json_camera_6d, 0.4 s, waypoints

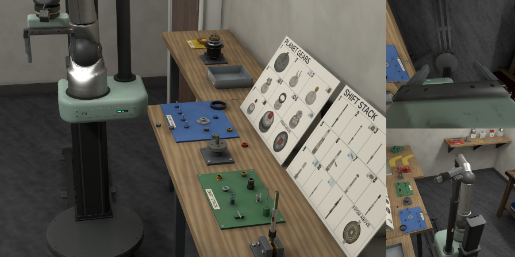R -405 -205 1659, -3 89 45, -98 7 -21, 110. Base. Camera 865, 3 -89 -45
{"arm": {"position": [-0.405, -0.205, 1.659], "rotation": [0.218, 0.446, -0.868, -0.976, 0.072, -0.208], "gripper": 0.110}, "base": [0.000, 0.000, 0.000]}

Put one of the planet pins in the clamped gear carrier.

{"arm": {"position": [-0.405, -0.205, 1.660], "rotation": [0.218, 0.446, -0.868, -0.976, 0.072, -0.208], "gripper": 0.110}, "base": [0.017, 0.000, -0.001]}
